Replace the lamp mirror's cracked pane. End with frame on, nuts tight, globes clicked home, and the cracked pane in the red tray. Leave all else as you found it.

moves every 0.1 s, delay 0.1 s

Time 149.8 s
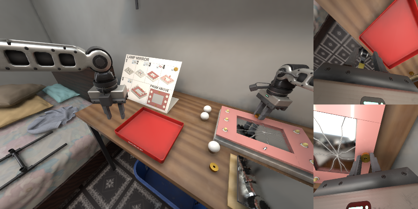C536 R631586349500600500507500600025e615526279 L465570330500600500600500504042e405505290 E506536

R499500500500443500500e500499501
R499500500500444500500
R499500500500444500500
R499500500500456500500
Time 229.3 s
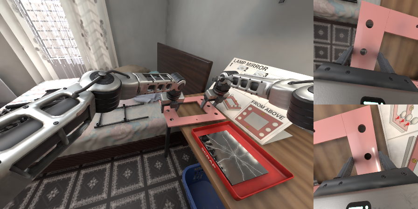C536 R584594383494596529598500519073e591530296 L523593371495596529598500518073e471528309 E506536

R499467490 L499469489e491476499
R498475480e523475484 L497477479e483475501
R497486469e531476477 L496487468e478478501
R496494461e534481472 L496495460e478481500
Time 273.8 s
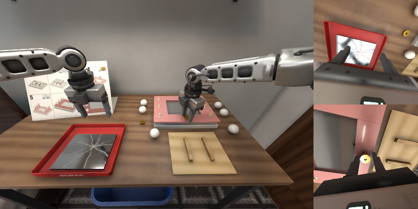C536 R542586347500600500551500414038e586510294 L445569331500600500600500501088e393514281 E506536

R500500500500444499500
R500501500500444500500e501504501
R500500500500444500500
R500500500500444500500
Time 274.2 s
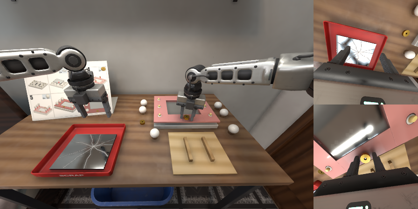C536 R542586347500600500598500480038e588513295 L445569331500600500600500501088e393514281 E506536

R500500500500443500500
R500500500500443500500
R500500500500444500500
R500501500500444500500
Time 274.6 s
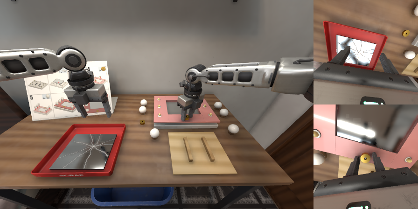C536 R542586347500600500580500559038e589516295 L445569331500600500600500501088e393514281 E506536

R500500500500444500500
R500500500500443500500e502504500
R500500500500443500500
R500500500500444500500
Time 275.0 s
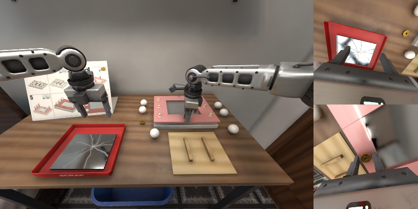C536 R542586347500600501510499600038e590519295 L445569331500600500600500501088e393514281 E506536

R500500500500444499500
R499500500499444499500
R499500500499447500500e499503501
R500500500500466500500
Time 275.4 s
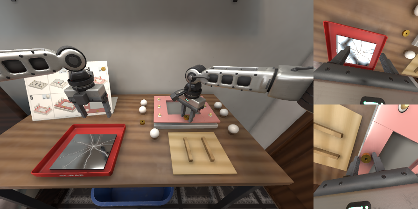C536 R542586347501600500434500575038e591521295 L445570331500600500600500501088e393514281 E506535

hold
hold
hold
R500500500500500500478
hold
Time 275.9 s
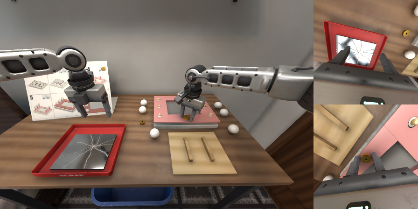C536 R542586347501600500420500560038e591521295 L445570331500600500600500501088e393514281 E506536

hold
hold
R501500500500512500500
R501500500500532500500
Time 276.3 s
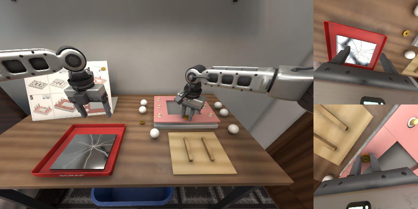C536 R542586347500600501420500560025e591521295 L445570331500600500600500501088e393514281 E506536

R501500500500546500500
R501500500500551500500e499494499
R501500499500552500500
R501500499500552500500
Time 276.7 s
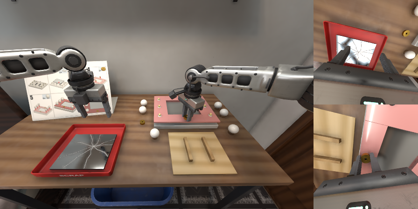C536 R542586347501600500466500594025e590520295 L445570331500600500600500501088e393514281 E506536

R501500499500552500500
R501500499500552500500
R501500499500552500500e499493499
R501500499500553500500
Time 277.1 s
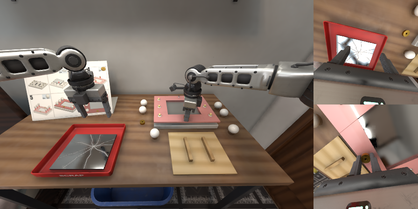C536 R542586347500600500540500592025e590518295 L445570331500600500600500501088e393514281 E506536

R501500499500553500500
R501500499500552500500
R501500499500552500500
R501500499500552500500
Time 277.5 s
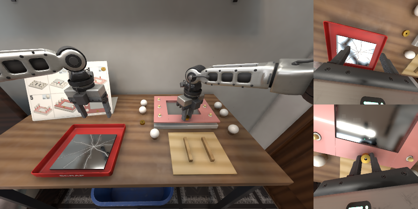C536 R542587347500600500592500539025e589516295 L445570331500600500600500501088e393514281 E506536

R501500499500552500500e496490499
R501500499500552500500
R500500499500552500500
R500500499500552500500
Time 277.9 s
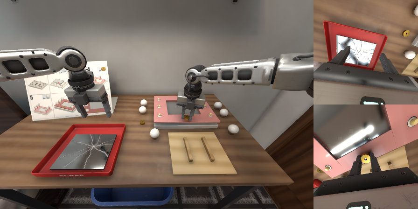C536 R542587347500600500594500465025e588513294 L445570331500600500600500501088e393514281 E506536

R500500499500541500500
R500500499500521500500
hold
hold
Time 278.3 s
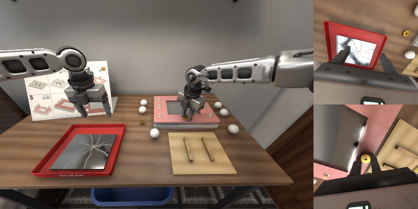C536 R542587347500600500561500421025e587511294 L445570331500600500600500501088e393514281 E506536

R500500499500500500517 L500500500499500500460
L500500500499500500460
L500500500500500500463
hold
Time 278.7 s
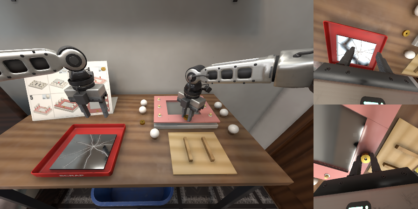C536 R542587347500600501560500420025e587511294 L445570331500600499600500501049e393514282 E506536

hold
hold
R500498500
R500488500500499500500 L503500501500501500500
